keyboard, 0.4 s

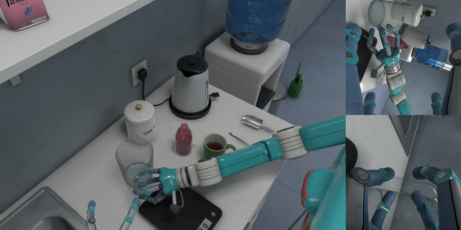R -98 787 436, -94 34 -6, -29 -70 66, 36, tips 0 -25 123, 25 0 123, 0 25 123, -25 0 123. L -121 649 274, 10 36 93, -81 -51 28, 126, tips 0 73 123, 72 0 123, 0 -72 123, -73 0 123. Camera 877, 0 73 68, 100 0 0

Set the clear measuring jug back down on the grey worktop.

R> d20 r7
